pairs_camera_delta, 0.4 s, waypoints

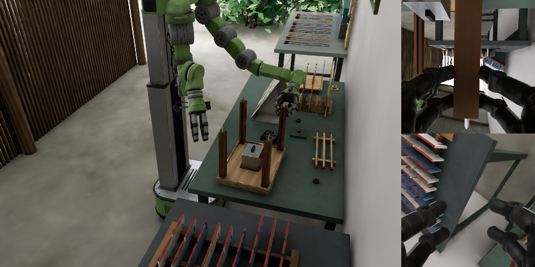R -1 15 1344, 12 99 -4, -11 5 99, 46, tips 18 -31 147, 18 31 147, -18 31 147, -18 -31 147. L 402 -107 1691, -40 73 -56, 90 20 -38, 21, tips 19 17 146, 18 -20 146, -18 -19 146, -18 17 146. Base. Camera 1085, -4 -84 -54

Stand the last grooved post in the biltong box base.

R: position x=+0 y=+0 z=+0 grip=-1 thumb thumb_x=+0 thumb_y=+0 thumb_z=+0 index index_x=+0 index_y=+0 index_z=+0 middle middle_x=+0 middle_y=+0 middle_z=+0 ring ring_x=+0 ring_y=+0 ring_z=+0 | L: position x=+1 y=+5 z=+4 rotation rx=+0.1 ry=+0.0 rz=-0.1 grip=-15 thumb thumb_x=+0 thumb_y=-24 thumb_z=-10 index index_x=+0 index_y=+39 index_z=-23 middle middle_x=+0 middle_y=+32 middle_z=-15 ring ring_x=+0 ring_y=-35 ring_z=-20 | base forward=+0 left=+0 turn_left=+0.0
